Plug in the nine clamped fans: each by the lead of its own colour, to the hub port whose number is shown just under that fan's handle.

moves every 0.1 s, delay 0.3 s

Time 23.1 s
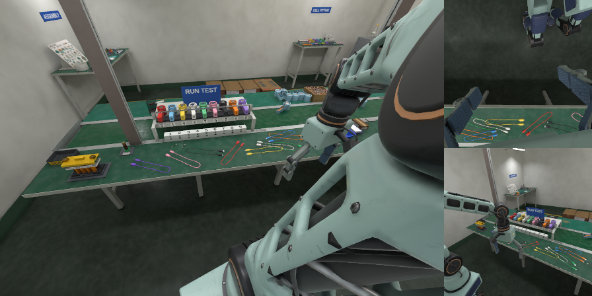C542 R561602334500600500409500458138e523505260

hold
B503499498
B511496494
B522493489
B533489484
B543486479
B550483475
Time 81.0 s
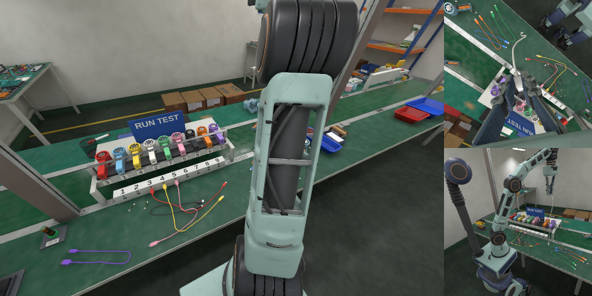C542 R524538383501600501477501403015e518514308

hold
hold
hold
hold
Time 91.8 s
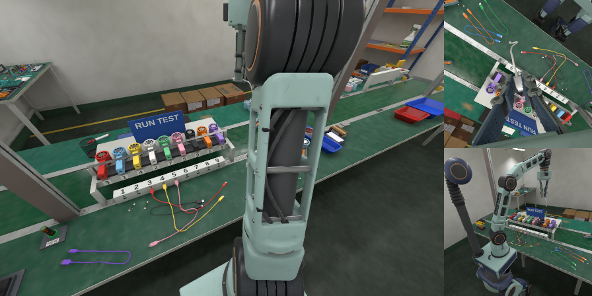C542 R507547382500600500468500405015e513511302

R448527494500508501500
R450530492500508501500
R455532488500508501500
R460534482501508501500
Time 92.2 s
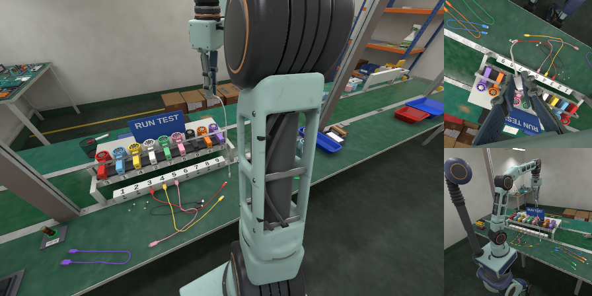C542 R484559380500600500457500410015e508510298

R464537477501508501500
R467539472500508501500
R470540471500508501500
R471542470500508501500
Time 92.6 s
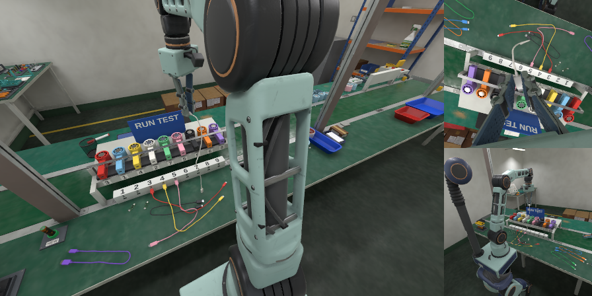C542 R465574374500600501446501416015e504509296

R471540471500508501500
R471540471500508500500
R471541471500507500500
R470541470500507501500
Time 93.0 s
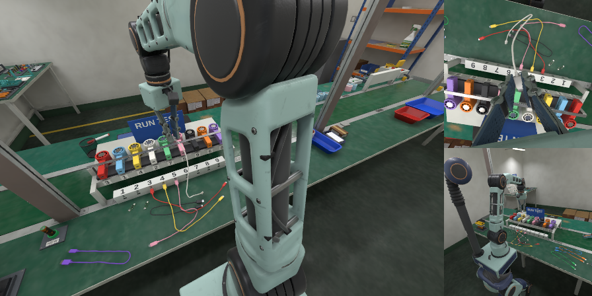C542 R452592362499600501436501423015e503508290

R470542470500508501500
R471541470500508501500
R470542470500508501500
R470542470500508501500
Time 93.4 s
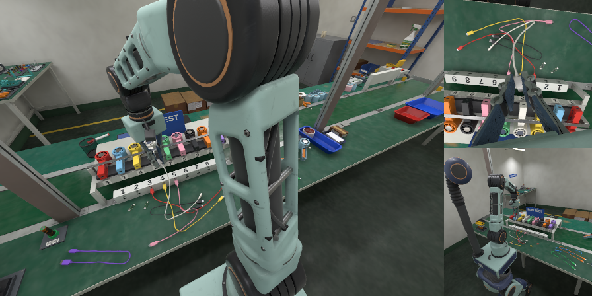C542 R439610349499600502428501431015e499509290

R471541473500508501500e473510507
R471541480500508501500
R471541488500508500500
R471543500500508500500
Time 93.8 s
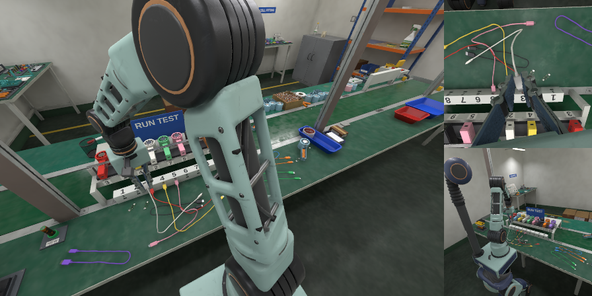C542 R425628336499600502420501440015e490511294

R471544512500508501500
R473543521501507502500
R475542526501507501500
R479538528501505501500
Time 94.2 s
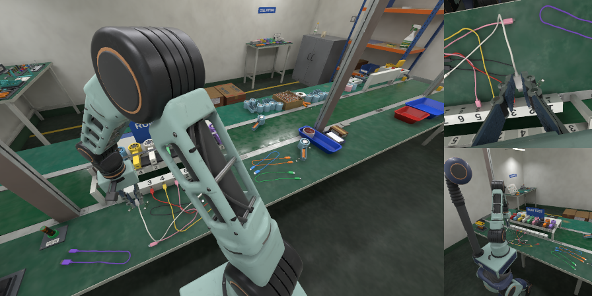C542 R413647333500600502413501450015e475519300

R483533529501503501500
R488525527
R493516521
R496508514
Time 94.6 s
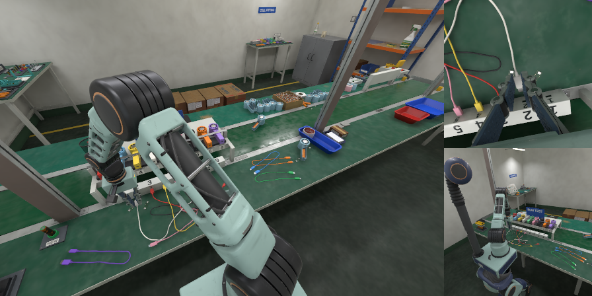C542 R403665344500600503409501458015e461534310

R498503508
R499501503
R500500501500501500500
hold
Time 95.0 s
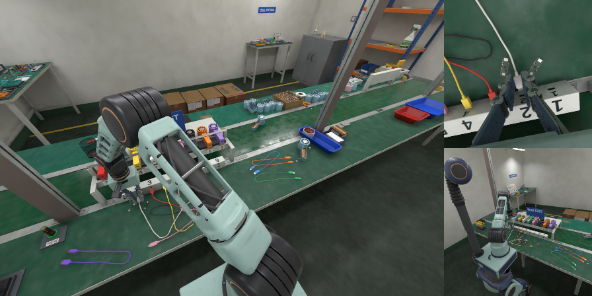C542 R400671352499600503409501458015e457543316

hold
hold
R499500502
R498501505
R498502506
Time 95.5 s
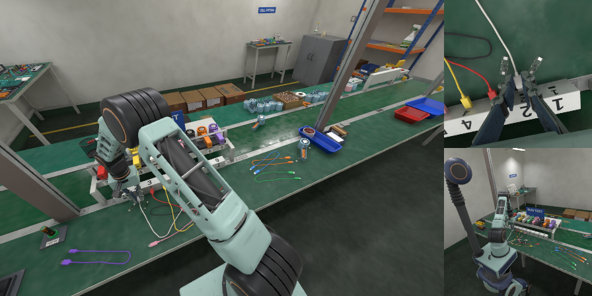C542 R400671352499600503409501459015e457543316

R498501505
R498500505501500501500
R497500505
R497500506
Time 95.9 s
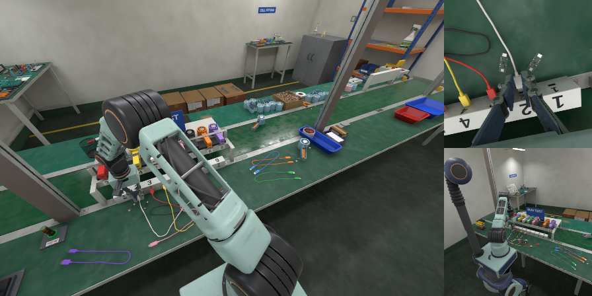C542 R399672354500600503409501459015e456545317

R496500508
R496500509
R495500511
R494500512
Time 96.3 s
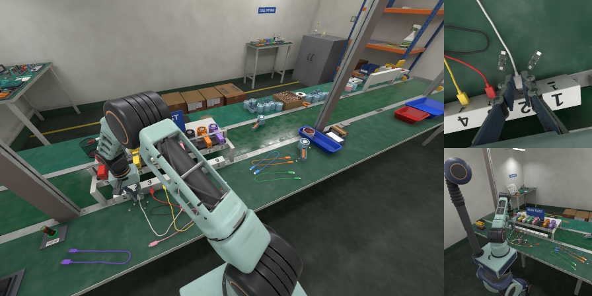C542 R398672355500600503409501459015e456545318

R494500514
R493500515
R500501499500500500500
R501501498501500501500
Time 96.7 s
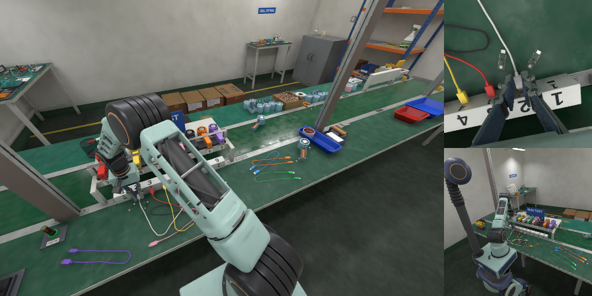C542 R398672356500600502409501459015e455547319

hold
hold
hold
hold
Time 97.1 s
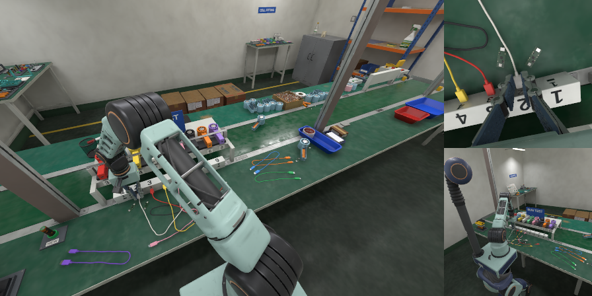C542 R398672356499600502409500459015e456546318

R501500499501501500512
hold
R500500499501500500500
hold
R500499500
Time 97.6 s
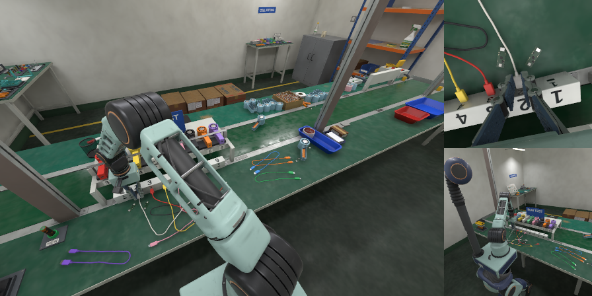C542 R398672356499600503409500459017e456546318

R501496500
R504493499500499500500
R512491500500496500500
R523489502500493500500
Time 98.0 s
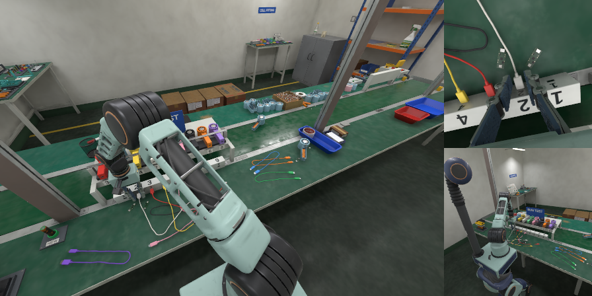C542 R398672356499600504409501459027e456546317

R536490507500488500500
R548492512500483500500
R559495516499480499500
R562496518499478499500
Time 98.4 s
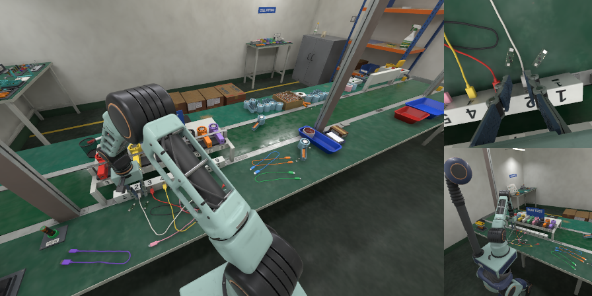C542 R403668356499600504411501454027e460541317

R564497519500477499500
R565498518500477499500
R566498518500477499500
R564498518499478499500
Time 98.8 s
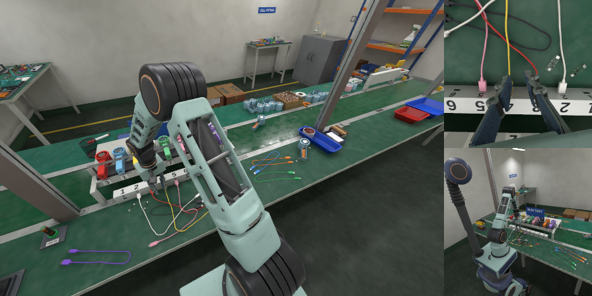C542 R427665362498600503428501431027e476532322

R565498519499477499500
R563498518500477499500
R564498518500478499500
R565497519500477498500
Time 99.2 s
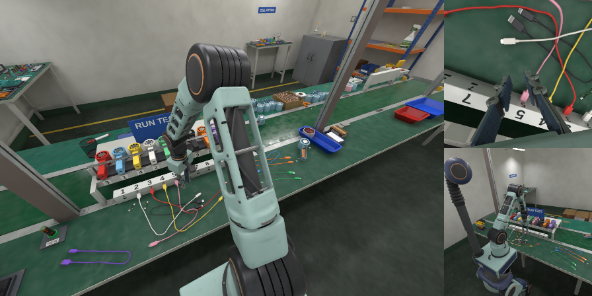C542 R455664370498600502455501411027e495528326

R564498519500477498500
R564498518501477499500
R565498519501477499500
R565498518500477499500
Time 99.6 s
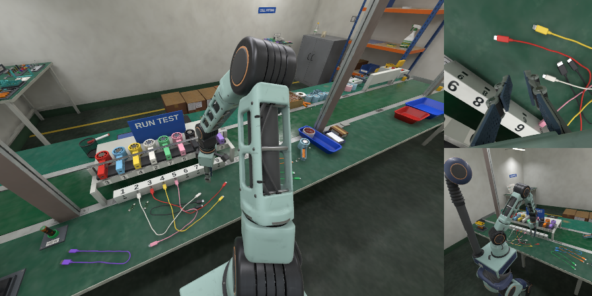C542 R483663378499600501488501401027e514527328

R564498518500478499500
R562497518500478499500e541512496
R557498516501480499500
R548499514501483499500
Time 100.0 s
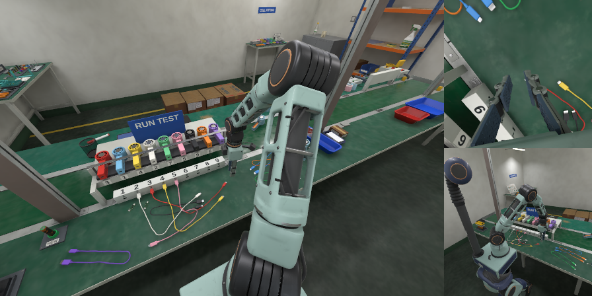C542 R512662385499600501522501403027e533529327

R533499510501488499500
R521499506500492499500
R509500502
R502500501
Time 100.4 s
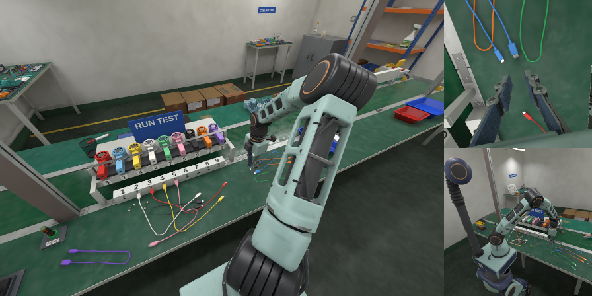C542 R536661392499600501549501413027e548534326

hold
hold
R502504502500500500494
R504509504
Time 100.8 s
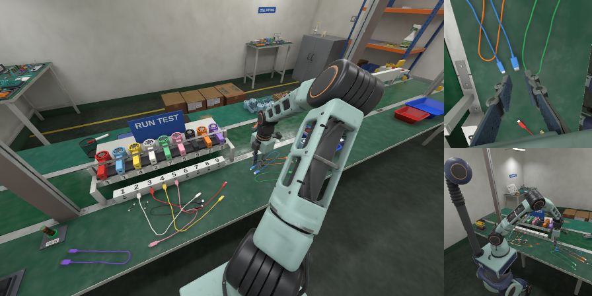C542 R541661394500600501555501417027e551536326

R508517507500499500500
R511522509
R511523509
R508521507
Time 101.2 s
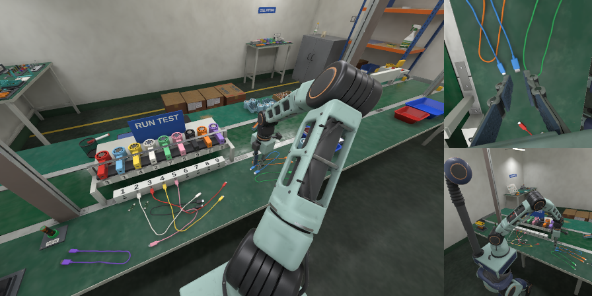C542 R542663395500600501555501417021e552537327

R505517504500500499500
R502512502
R500507501
R500504500500500500500
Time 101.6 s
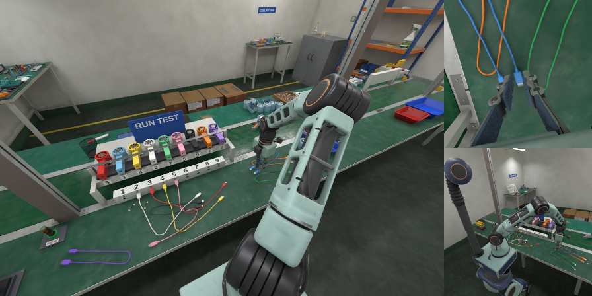C542 R546672398500600501556501417021e555545332

R500502500
hold
R500501500500500500486
hold
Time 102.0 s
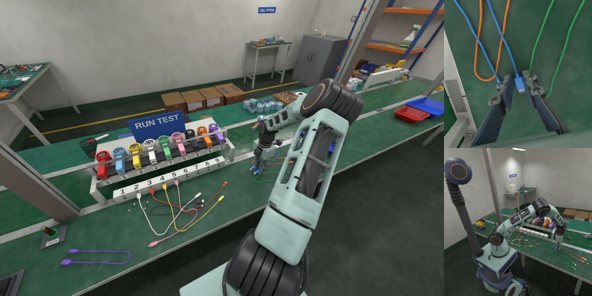C542 R547676399500600500556500417021e554547334

hold
hold
hold
hold
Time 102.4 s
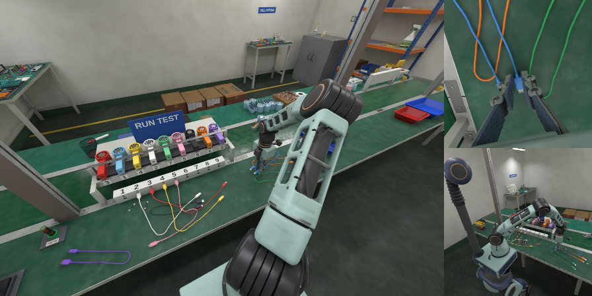C542 R547676399500600500556500417015e554548334

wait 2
R499497499
R499493499
R498483498500501500500
R498473497501502501500
R499460497502504501500
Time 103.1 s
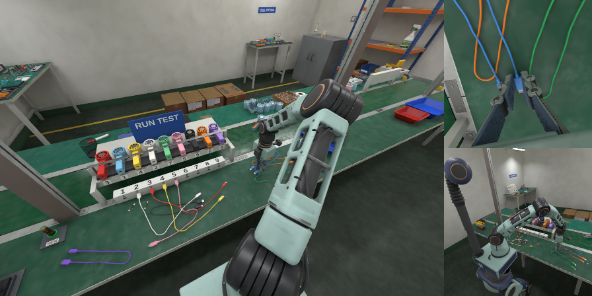C542 R547676398500600500556500417015e554547333

R500450498502506501500
R501445498501508501500
R502442499502509501500
R503439500502509501500
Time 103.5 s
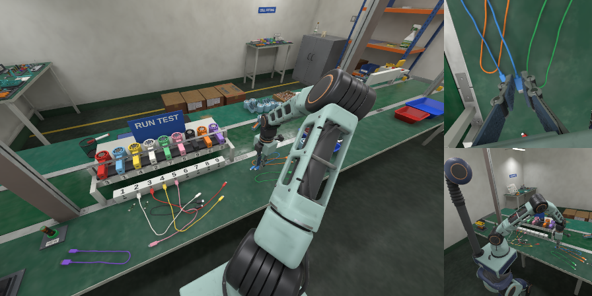C542 R546664397500600503553502416015e553539328

R502440499502509501500
R502440500503509501500e490479474
R502439499503509501500
R503439499503509501500
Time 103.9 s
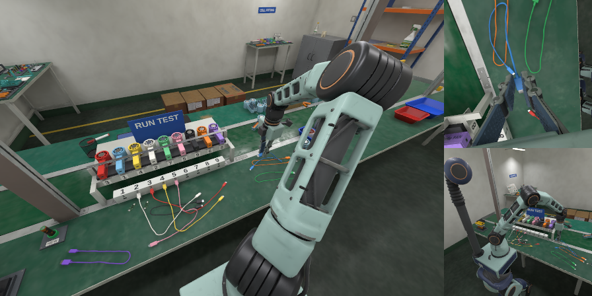C542 R547639397499600506542506409015e549527316

R502440500503509501500
R503440500502509501500
R503440500502509500500
R503439500503509500500
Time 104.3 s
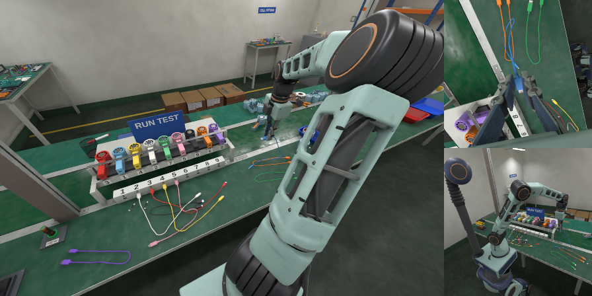C542 R548613396499599511529511405015e543518305

R502440499503509500500
R502439499503509500500
R503441500503509500500
R503441500503509500500
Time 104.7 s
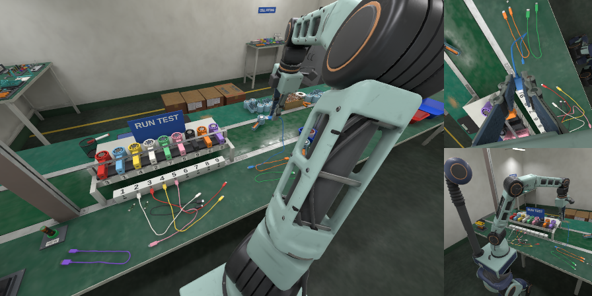C542 R549586396501599516516516403015e537513298

R503441500502509499500
R503447500502508499500
R503456501502507499500
R503469501502505499500
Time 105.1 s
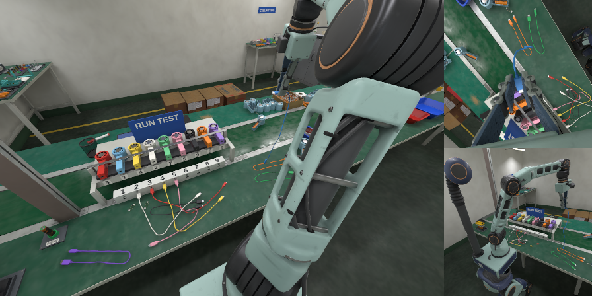C542 R550559396503598521502521402015e534512297

R501482501501503500500
R501492501500502500500
hold
hold
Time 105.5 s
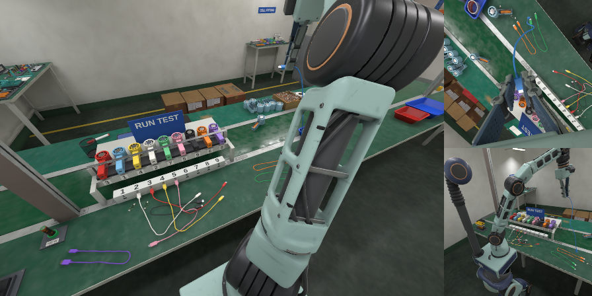C542 R551539396506597523493524403015e533514303

hold
hold
hold
hold
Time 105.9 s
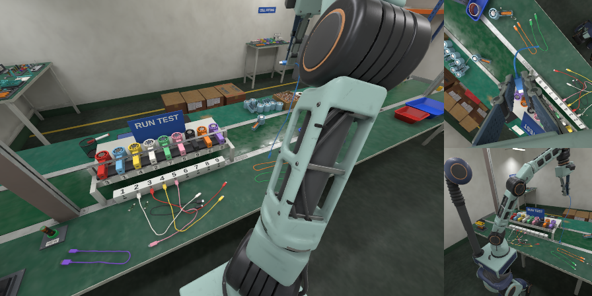C542 R551537396507597523491524403015e534515305

hold
hold
hold
hold
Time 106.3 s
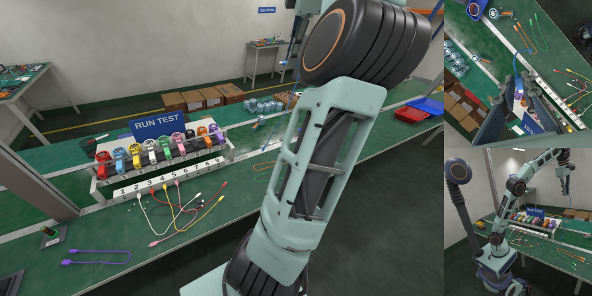C542 R551537396507597523491524403015e534515305

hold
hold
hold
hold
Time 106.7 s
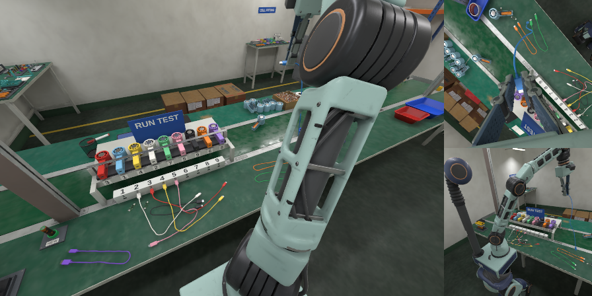C542 R551537396507597523491524403015e534515305

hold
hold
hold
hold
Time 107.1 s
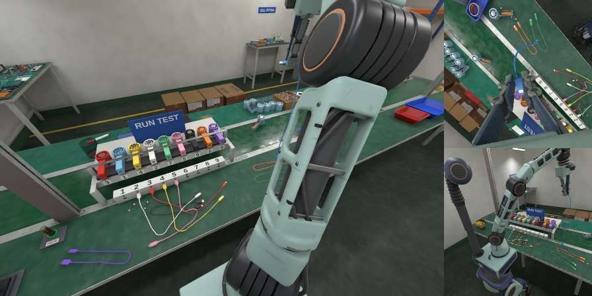C542 R551537396507597523491524403015e534515305

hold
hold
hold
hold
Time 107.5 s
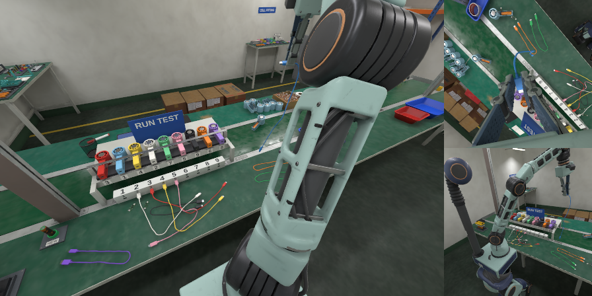C542 R551537396507597523491524403015e534515305

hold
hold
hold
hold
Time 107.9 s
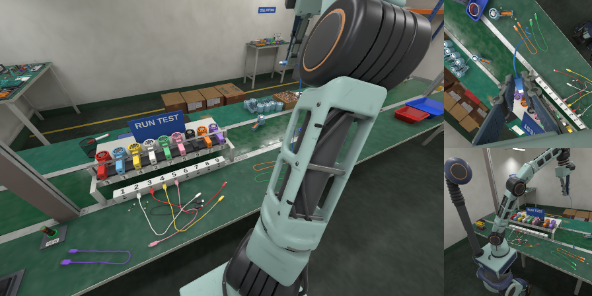C542 R551537396507597523491524403015e534515305

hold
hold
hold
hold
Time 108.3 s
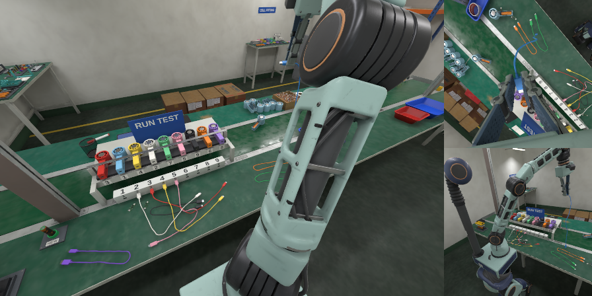C542 R551537396507597523491524403015e534515305

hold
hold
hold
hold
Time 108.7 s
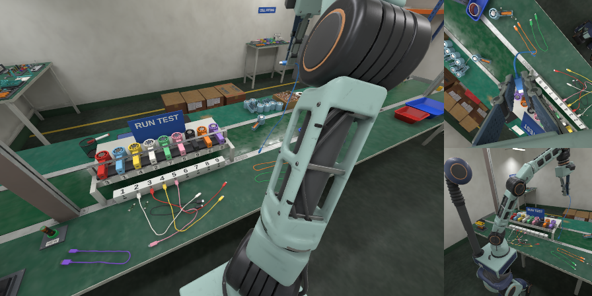C542 R551537396507597523491524403015e534515305

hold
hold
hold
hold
